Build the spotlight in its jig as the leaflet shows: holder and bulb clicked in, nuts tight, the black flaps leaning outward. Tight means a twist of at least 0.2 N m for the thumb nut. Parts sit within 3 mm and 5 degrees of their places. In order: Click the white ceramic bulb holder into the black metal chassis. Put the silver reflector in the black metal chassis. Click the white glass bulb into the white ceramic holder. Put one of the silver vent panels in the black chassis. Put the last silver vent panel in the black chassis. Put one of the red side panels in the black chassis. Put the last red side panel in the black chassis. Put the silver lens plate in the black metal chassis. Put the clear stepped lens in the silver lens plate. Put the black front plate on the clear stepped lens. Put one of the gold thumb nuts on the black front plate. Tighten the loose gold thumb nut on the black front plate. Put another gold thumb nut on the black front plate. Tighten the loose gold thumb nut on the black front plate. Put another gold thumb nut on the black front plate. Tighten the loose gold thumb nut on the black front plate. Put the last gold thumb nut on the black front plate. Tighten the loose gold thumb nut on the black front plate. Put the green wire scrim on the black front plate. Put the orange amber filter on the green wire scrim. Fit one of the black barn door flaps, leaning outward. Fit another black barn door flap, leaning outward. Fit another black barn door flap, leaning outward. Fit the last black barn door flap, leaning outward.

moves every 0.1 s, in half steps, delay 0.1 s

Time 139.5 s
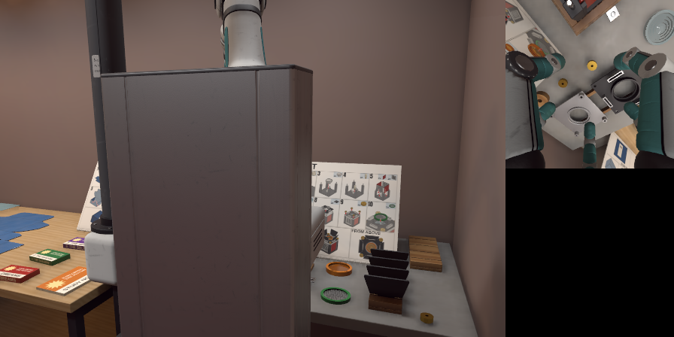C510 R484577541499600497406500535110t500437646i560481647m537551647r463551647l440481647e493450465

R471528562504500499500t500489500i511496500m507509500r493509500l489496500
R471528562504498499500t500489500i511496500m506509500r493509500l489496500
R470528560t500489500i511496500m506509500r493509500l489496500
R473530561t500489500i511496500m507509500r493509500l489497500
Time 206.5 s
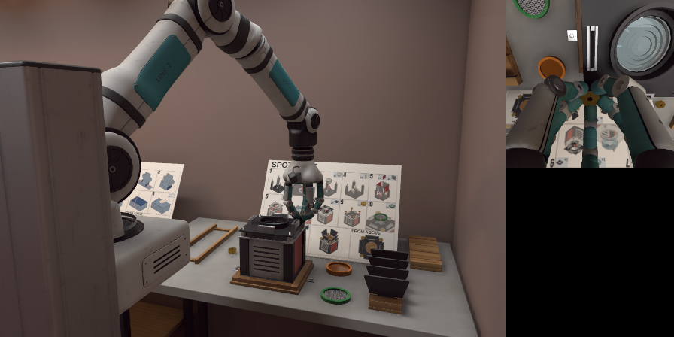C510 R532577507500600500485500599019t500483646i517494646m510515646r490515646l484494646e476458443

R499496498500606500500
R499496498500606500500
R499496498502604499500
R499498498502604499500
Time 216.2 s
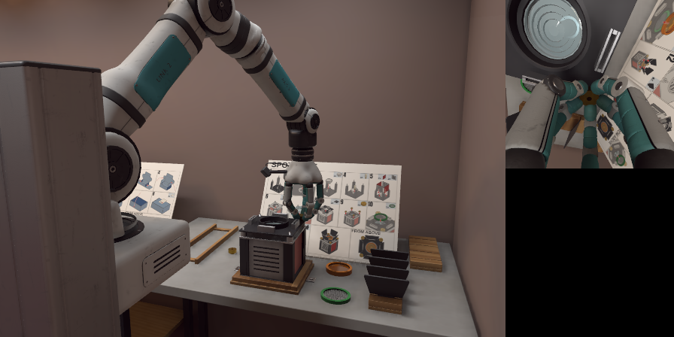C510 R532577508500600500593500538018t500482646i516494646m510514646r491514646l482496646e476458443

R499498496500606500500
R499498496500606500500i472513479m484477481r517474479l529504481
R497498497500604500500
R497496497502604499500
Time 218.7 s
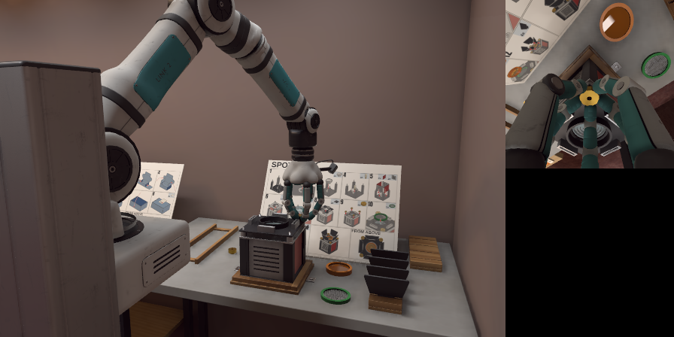C510 R532577507500600500451500413023t500480647i519495647m511516647r490516647l480495647e476458443

R499498498499440498500t500497499i503499499m502501499r499502499l498499499
R499498498500410500500t500496499i504499499m503502499r499502499l497499499
R499498498500396500500t500497500i503499500r499502500l497499500
R499498498500394500500t500499500i502499500m502502500r498502500
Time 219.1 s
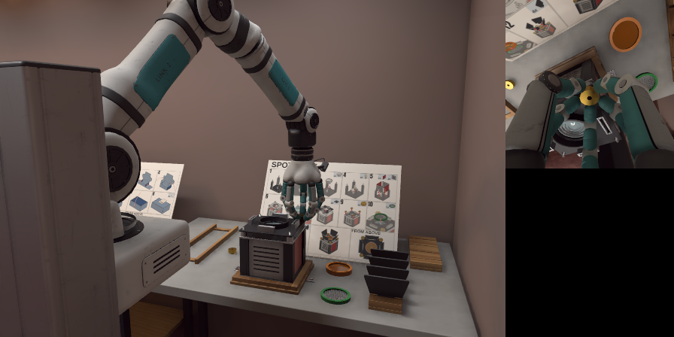C510 R532577507500600500490500401027t500477646i521494646m512517646r488517646l479494646e476458443

R499498498500392500500t500500501m501502501
R499498498500392500500l500499501
R499498498500394500500
R499498498500394500500l500499500
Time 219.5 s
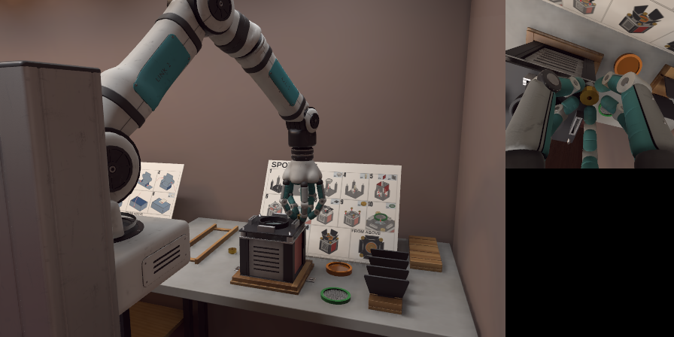C510 R532577507500600500564500423031t500476646i523493646m514519646r487519646l477494646e476458443

R499498498500392500500i500499500
R499500498498392501500
R499498498498392501500
R499498498500392500500
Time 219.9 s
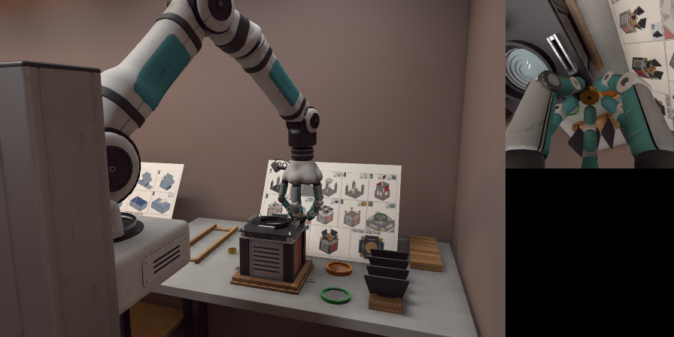C510 R532577507500600500600500491031t500476646i523493646m514519646r487519646l477493646e476458443

R499498498500394500500
R499498498500394500500
R499498498500392500500
R499498498500392500500
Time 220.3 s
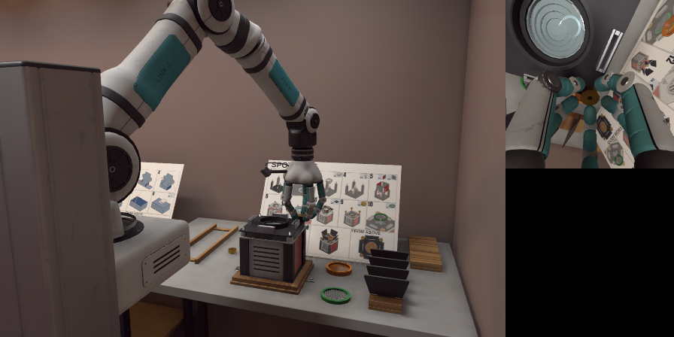C510 R532577507500600500576500565031t500476646i523492646m514519646r487519646l477493646e476458443

R499498498500392500500
R499498498500394500500
R499498498500394500500
R499498498500392500500
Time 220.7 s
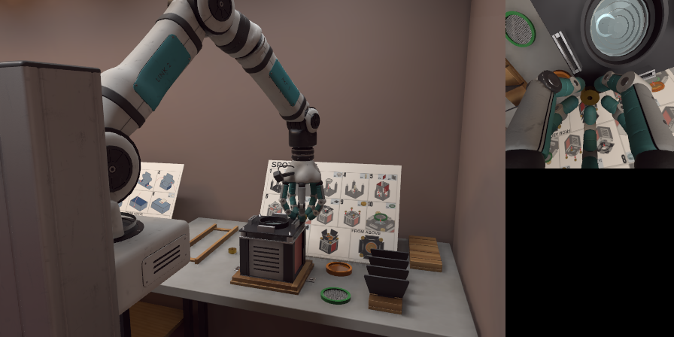C510 R532577507500600500498500600031t500476646i523492646m514519646r487519646l477493646e476458443

R499498498500392500500
R499498498500392500500
R499498498500394500500
R499498498500394500500
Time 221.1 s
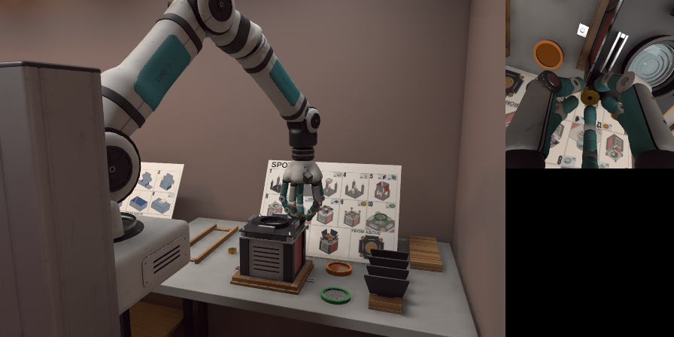C510 R532577507499600500434500575031t500476646i523492646m514519646r487519646l477493646e476458443

R499498498499392498500
R499500498499392498500
R498498499500394500500
R499498498500424500500
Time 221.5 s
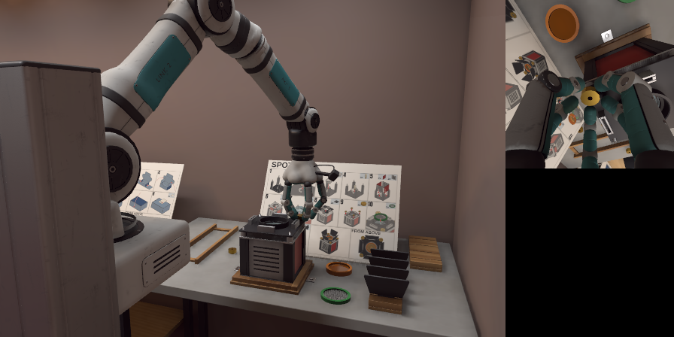C510 R532577507500600500400500505031t500476646i523492646m514519646r487519646l477493646e476458443

R499498498500466500500
hold
hold
hold
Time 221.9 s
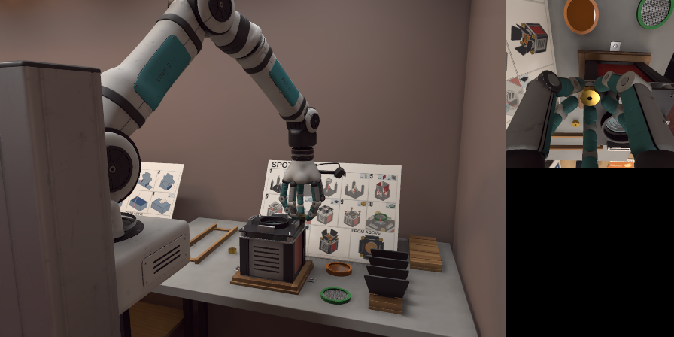C510 R532577507500600499404500471031t500476646i523492646m514519646r487519646l477493646e476458443

hold
hold
R499500498
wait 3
Rt500502500i499501500m499498500r500499500l502500500
R499498498500502500500t500505500i496501500m497496500r502497500l504501500
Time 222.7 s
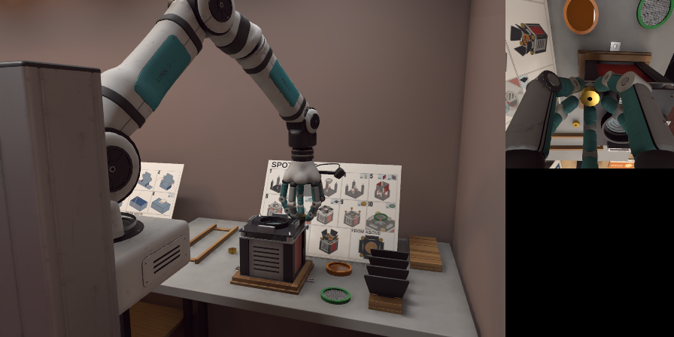C510 R532577507500600499404500472031t500476646i523492646m514519646r487519646l477493646e476459443

R499498498500504500500l504501500
R499498498500506500500t500505500i496501500m497496500r502497500l504502500
R499498498500514500500t500501500i496502500m497496500r502497500l505502500
R499498498500528500500i496502500m499500500r502496500
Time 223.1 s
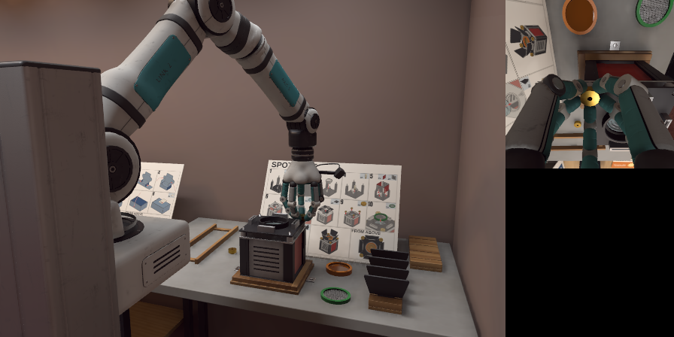C510 R532577507500600499403500475024t500481647i519494646m512516647r488517646l481494647e476459443

R499498498502560499500t500505498i495502498m496495497r502496498l505501498
R499500498502590499500t500513493i485505491m489486490r509487491l516504490
R499500498500606500500t500520488i475508482m483478482r515479483l525507482
R499498498500608500500t500521487i473509480m481476479r516477481l528508480
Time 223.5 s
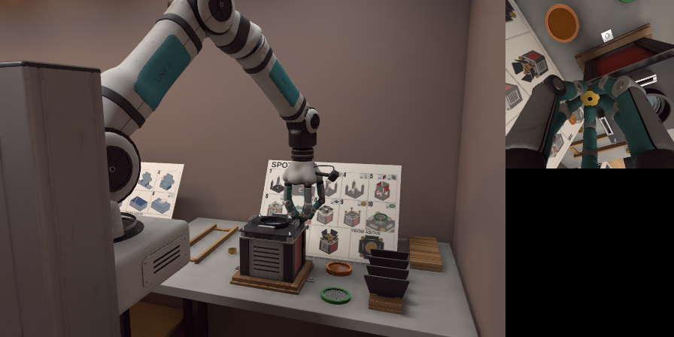C510 R532577507500600500403500525020t500482646i517494646m512514647r489515646l483495646e476458443

R499498498500608500500m481477480l527507481
R499496498500608500500i475509482r515478482
R499496498500610500500m480479481l527505481
R500496500502610499500i476510482
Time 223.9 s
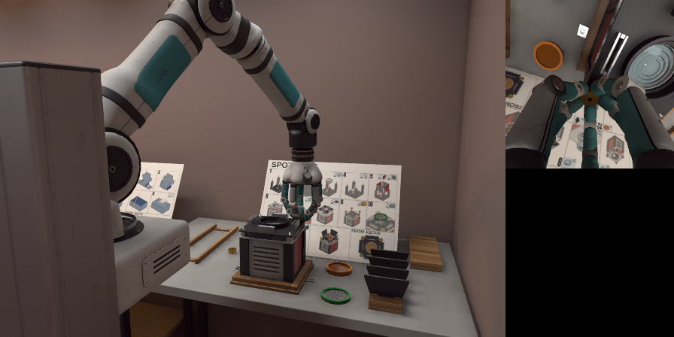C510 R532577507500600499451500587019t500483646i516494645m512513646r490515645l483496646e476459443

R500496500502608499500
R500496500500608500500
R500496500500610500500
R500496500502610499500m479479481l528504481
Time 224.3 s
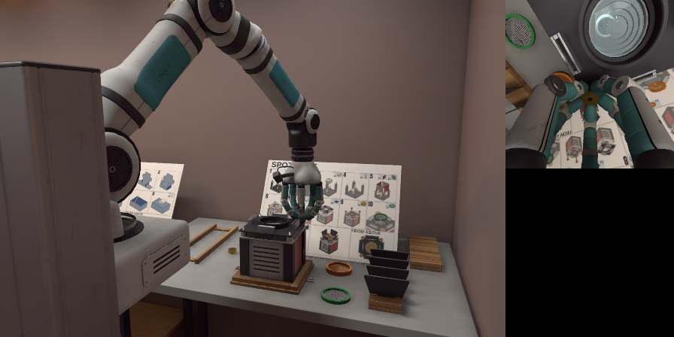C510 R532577507500600500528501596019t500483646i516494645m512513646r490515645l483496646e476459443

R499496498502608499500
R499496498500606500500
R499496498500606500500
R499496498502604499500
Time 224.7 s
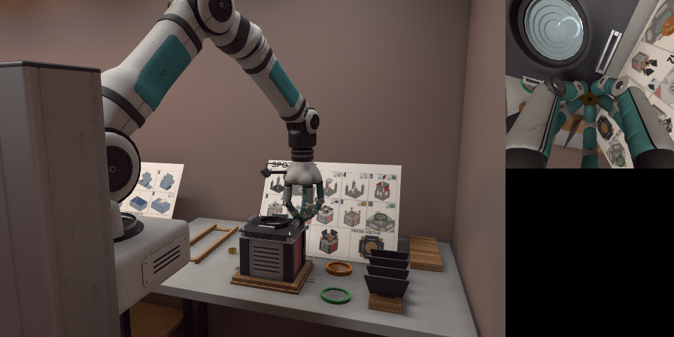C510 R532577507500600500592500538019t500483646i516494645m512513646r490515645l483495646e476458443

R501496498502604499500
R501496498500604500500
R499496498500604500500i476511482m478480480l528503480
R499496498500604500500
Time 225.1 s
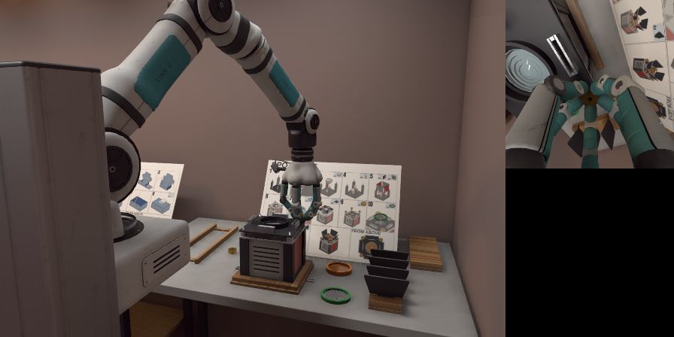C510 R532577507500600500596500473019t500483646i516493645m512513646r491515645l483496646e476458443

R499496498500606500500i477513482m477481480r513477482l529501480
R499496498500606500500
R499496498502578499500i477515482m475483480r511476483l529498481
R499496498502538499500
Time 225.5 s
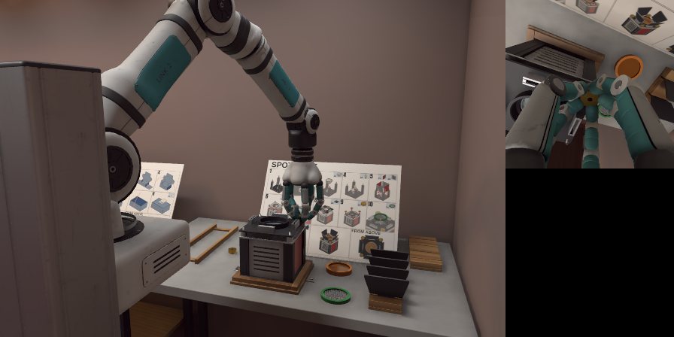C510 R532577508500600500552500415019t500483646i515491645m514512646r493517645l483498646e476459443

Ri479517482m473484480r508474483l530496480
Ri479518483r507473483l527505481
hold
Ri480519483m476481480r507472483l526507482
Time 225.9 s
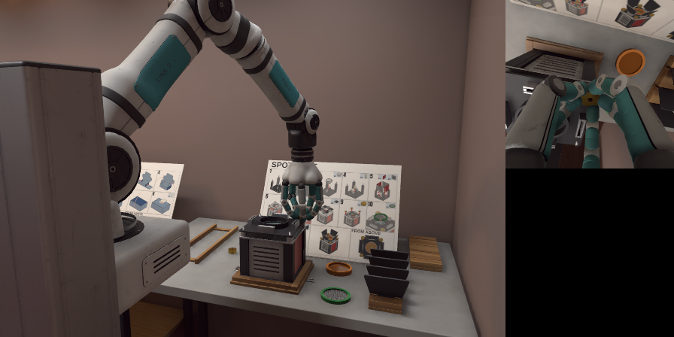C510 R532577508500600500545500411019t500483646i515491645m511514646r493517645l485492645e476458443

hold
R501494496m477480480r507472482l526508482
hold
Rt501519489i480519483m478480480r507471482l526509482
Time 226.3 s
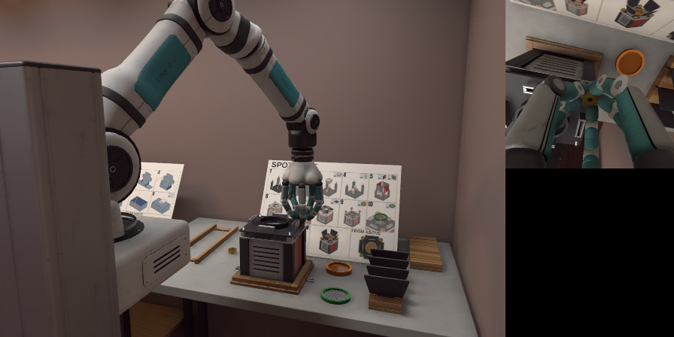C510 R532577508500600500545500411019t500483646i515492645m511514646r492516645l485492645e476458443

R499494496
Rt501519489i480519483m478479479r507471481l526510481
Rt501513493i485514489m485484487r506478487l519507488
Rt500504498i495504497m495495497r502493497l506502497
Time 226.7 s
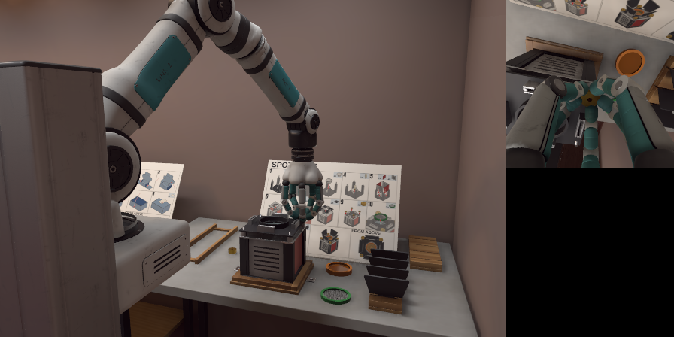C510 R532577508500600500545500411019t500483646i515493645m511515646r491516646l485492646e476458443

Rt500499500i500499500m501500500r500501500l500499500
Rm500501500
Rt500500499i500501499l500500499
Rt500500499i500501499m499501499r499500499l499500499
Rt500498499i503501499m501503499r497502499l497500499
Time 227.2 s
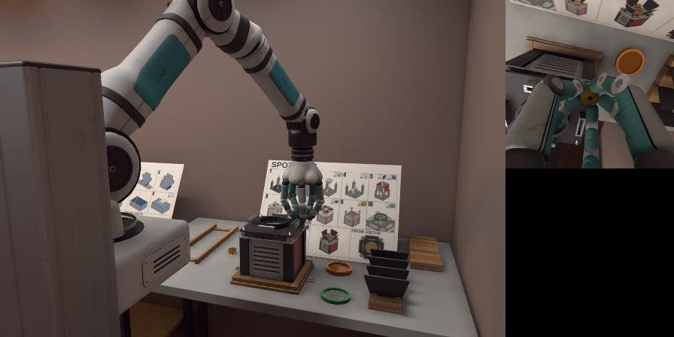C510 R532577507500600500544500410024t500481647i517490646m512516647r491518646l483491646e476458443

Rt500494499i507500499m503506499r494505500l493500500
Rt500493500i508501500m503505500r495504501
Rt500495500i506501501r496502501l495501501
Rt500499501i502501502m501501501
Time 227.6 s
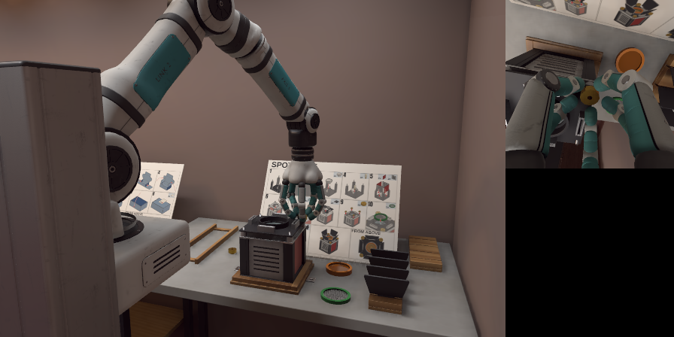C510 R532577507500600500544500410035t500474646i524491645m515521646r486522646l477491646e476458443

Rr499499501
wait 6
R499500498
hold
hold
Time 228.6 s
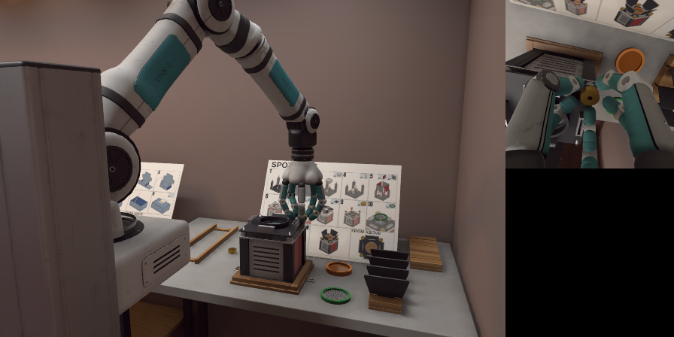C510 R532577507500600500544500410036t500474647i525492647m515522647r485521647l476492646e476458443

R499494498i499500500m500499500
R498472501t500501499i498501499m499498499r501499499
R495452505500498500500t500504498i494502497m496494497r504495497l505502498
R482450517500492500500t500501500i499500500m499499500r501499500l500500501
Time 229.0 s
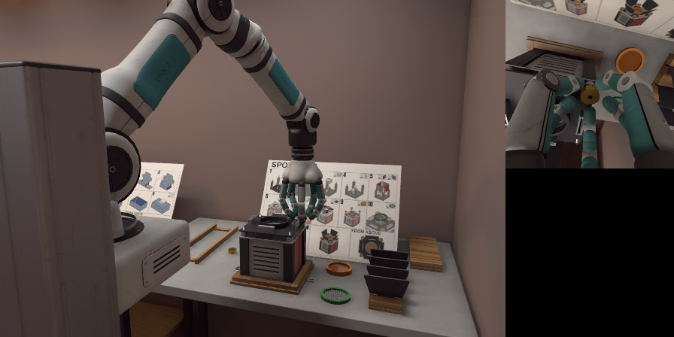C510 R532575508500600500544500410035t500475646i524492647m515521647r485521647l476492646e475458442

R466464534500486500500t500501500i498501499m499499499r501499499l501501499
R447490558498478501500t500505498i493502497m496494497r504494497l507502497
R433512576498470501500t500500501i501500501m501501501r499501501l500500501
R424524587500466500500t500501500i498501500m499498500r501499500l502501500
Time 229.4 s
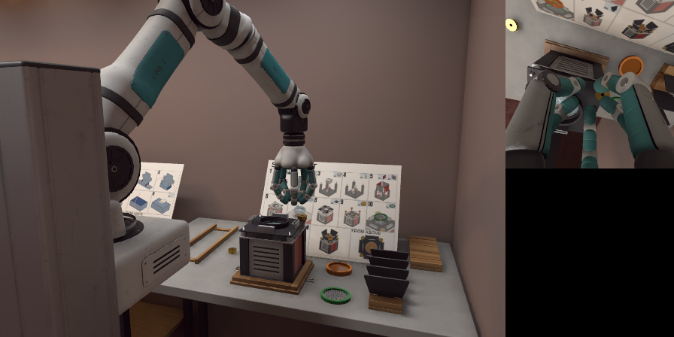C510 R523569517500600500556500417024t500479645i518494644m511516644r488516644l480494644e470458446

R418524590502464499500t500497501i505498502m503504502r497504502l497499502
R417524591502464499500t500498501i503499501
R417524591500464500500l498499501
R419524592501464502500
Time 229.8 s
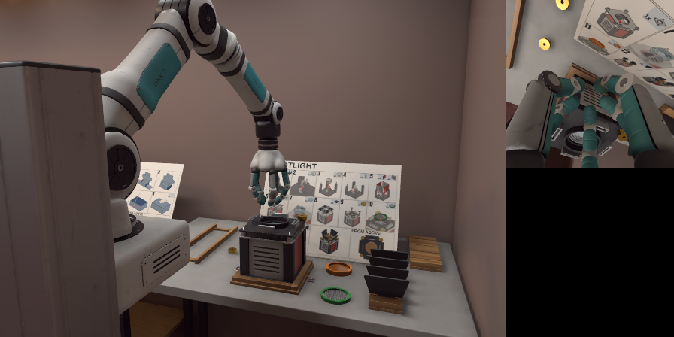C510 R508573535501600500573499432030t500477646i521493646m513518646r487519646l479493646e466463455

R420524590502466501500
R430522579502470499500
R443522565500474500500
R465538547501480502500
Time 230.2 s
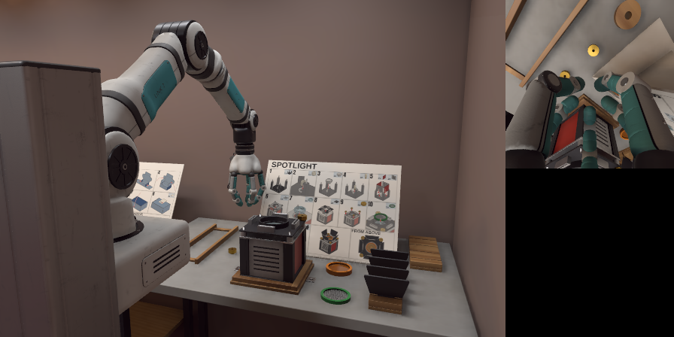C510 R492579554501600499588499452032t500476647i522493646m514519646r486520646l478493646e461473467

R487558528502484501500
R509580510502490501500
R522590498
R525580491502498499500
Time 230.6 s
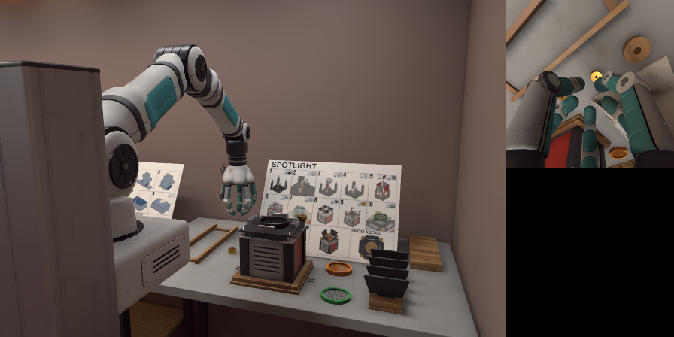C510 R487591561500600499593500463032t500476647i522493646m514519646r486520646l478493646e460484474

R520556490
R512528493
hold
R501500498
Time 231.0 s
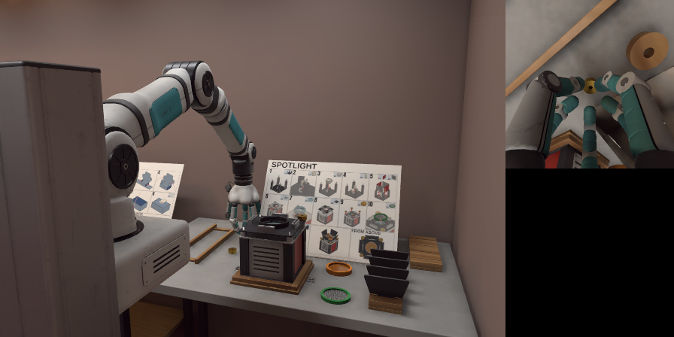C510 R491604560500600500593500464032t500476647i522493646m514519646r486520646l478493646e463491476

hold
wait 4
R501496498
hold
hold
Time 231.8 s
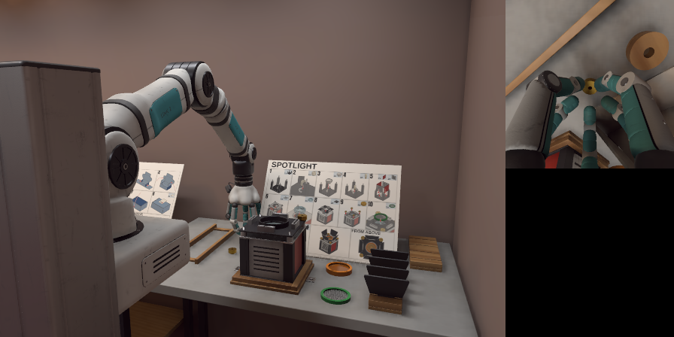C510 R492604560500600500593500464032t500476647i522493646m514519646r486520646l478493646e463491476

hold
R501502496
R501506496
R501514496
R501520496
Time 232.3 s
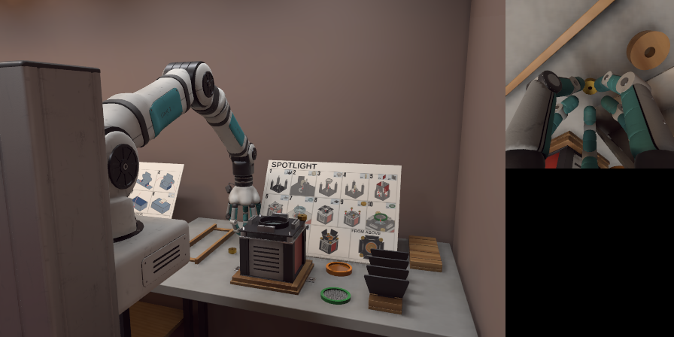C510 R492605560500600500593500464032t500476647i522493646m514519646r486520646l478493646e463492476

R501524498
R501522498
R501518498
R501512498
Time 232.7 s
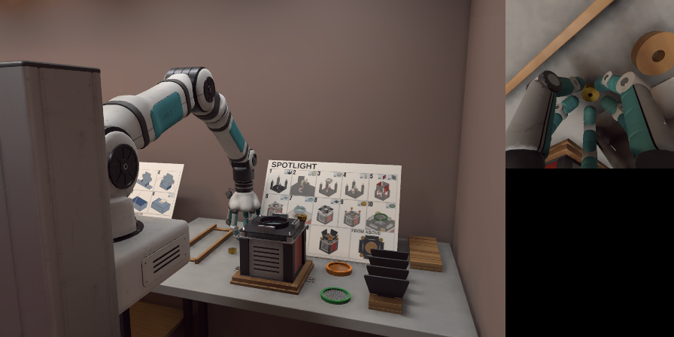C510 R492610560500600500593500464032t500476647i522493646m514519646r486520646l478493646e464495477

hold
R499500498
hold
hold
Rt500502499i499500500m499499500l501501500
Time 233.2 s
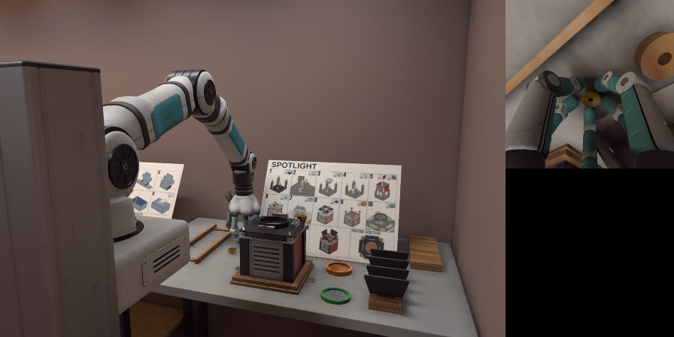C510 R492612560500600500593500464032t500476647i522493646m514519646r486520646l478493646e464496478

Rt500506499i496501500m498497500r502497500l504502500
Rt500505500
Rt500504500i496502500m497497500r502497500l505501500
Rt500504500i496502500m497496500r502497500l505501500
Rt500505500i495502500m500501500r501499500l505501500
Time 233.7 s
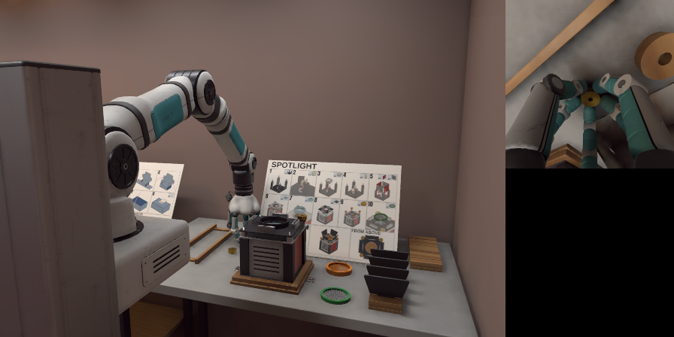C510 R492612560500600500593500464024t500481646i519494647m512517647r487517646l482494647e464496478

Rt500502499i496501498m498497498r502497498l504501498
R501498498t500507496i489503494m493490494r507491494l512504493
Rt500512492i482506488m488483489r512484489l518506488
Rt500513492i480507487m487482487r513483488l520507487
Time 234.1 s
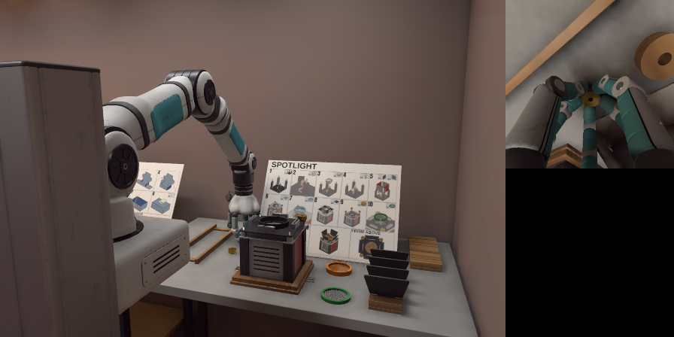C510 R492612560500600500593500464022t500483646i517494647m512516646r488517646l483495647e464496478

hold
hold
R497484495500496500500l519506488
R492472492500490500500r513485489
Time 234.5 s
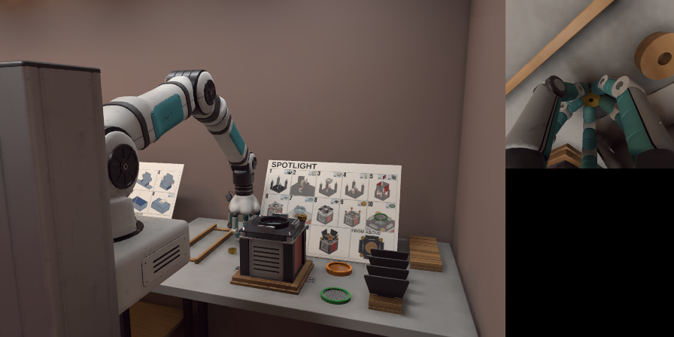C510 R492612560500600500593500464020t500485645i516494646m512516646r488515646l484495646e464495477

R474464482500472500500
R454468469500452500500
R433466460500432500500
R421466451498418501500
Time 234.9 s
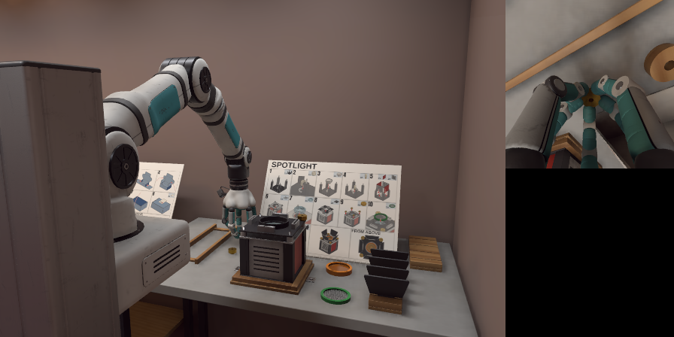C510 R484605556501600500599499490020t500485645i516494646m512516646r488515646l484495646e459483474

R418466447498412501500
R417468445500412500500
R417468445500410500500i481509488
R422470446498410501500
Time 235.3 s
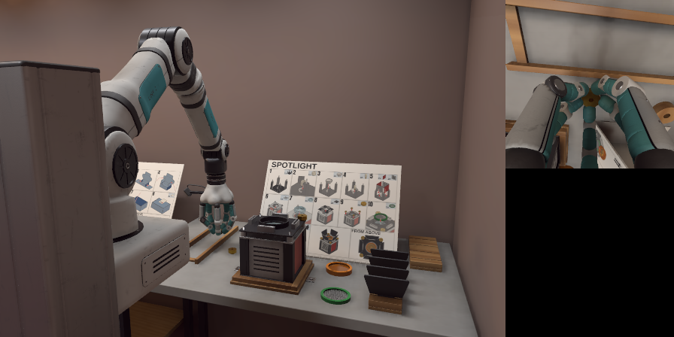C510 R469600546501600501589499545020t500485645i516494646m512516646r488515646l484495646e452472468

R436470447498410501500
R453472446498410501500
R470470448498410501500
R484472448498412501500
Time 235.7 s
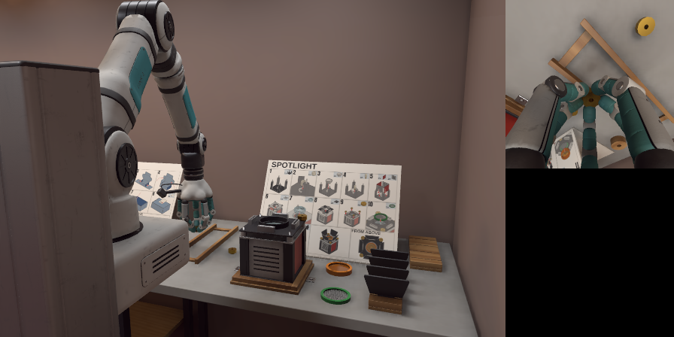C510 R454594535501600501542499591020t500485645i517495646m512516646r488516646l484495646e445462460

R497472449499412502500
R509472448498410501500m487482487r514486488l518507488
R519470447500410500500
R525470448500410500500
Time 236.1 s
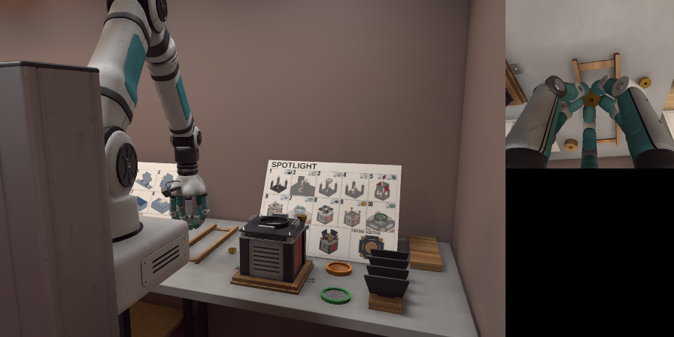C510 R453587523500600501469500595020t500485645i517495646m512516646r488516645l484495646e444452449

R534470448498410501500
R542472447498410501500
R548472448500410500500
R553472449499410498500t500511494i481510487m486483488r513486490l518506489
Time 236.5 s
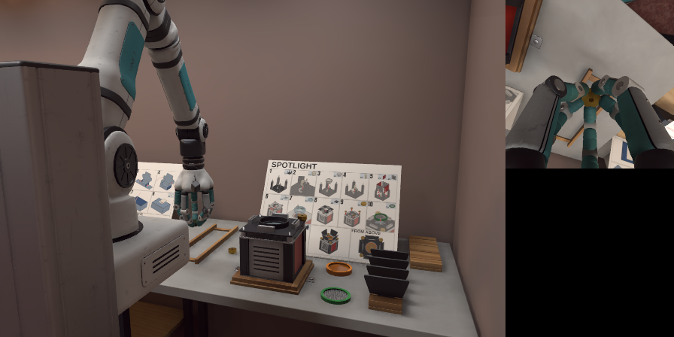C510 R460582514499600500422499563020t500485645i517494646m512516646r489516645l484496646e446448442

R557472450499410498500
R562472452499412498500
R568472451499414498500
R570472450498414499500m486482487r514485489
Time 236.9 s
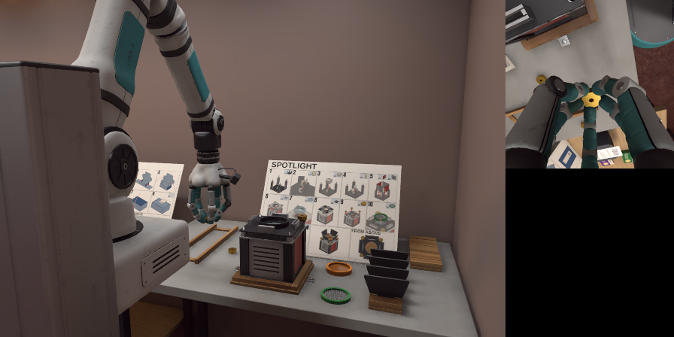C510 R473576502500600501400500494021t500485645i517495646m512516646r488516646l484495646e449443431

R570474452498416501500
R571474456500420500500
R560480461499434498500
R544484472499452498500
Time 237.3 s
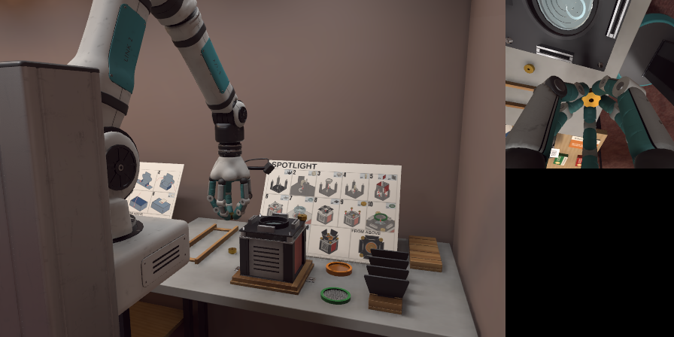C510 R486571494499600500417499444021t500485645i517495646m512516646r488516646l484495646e452441426

R524492483500472500500
hold
hold
hold
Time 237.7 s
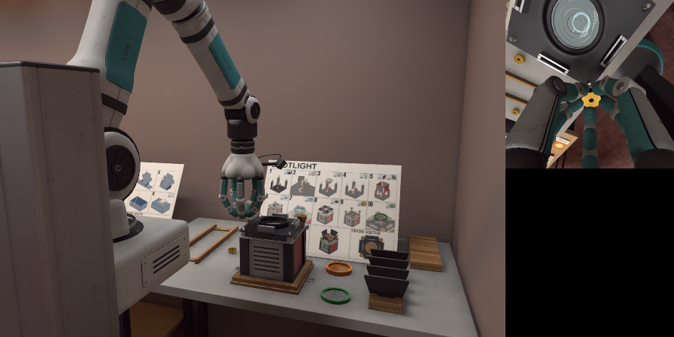C510 R493569490499600500432500426021t500485645i517495646m512516646r488516646l484495646e453441423

R499498498499500498500
hold
R502506499
R502516501t500510494m486482486r515485488l517506489
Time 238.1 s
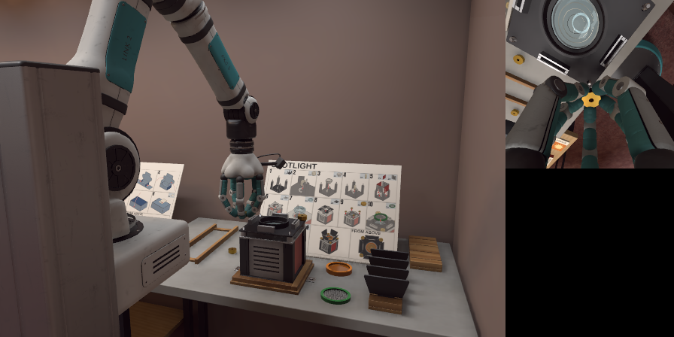C510 R492569490500600500432500426021t500485645i517495646m512516646r488516646l484495646e452441424

R502522501
R502520499
R501516498
R499510498
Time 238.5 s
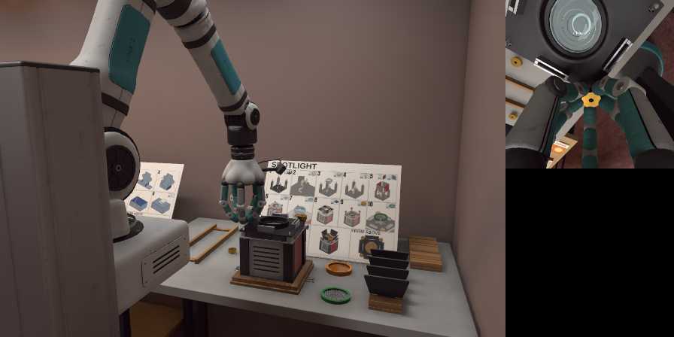C510 R493574491500600500432500426021t500485645i517495646m511516646r489516646l484495646e454442427

R499506498
R499506498
R501504498l517507490
R501504498
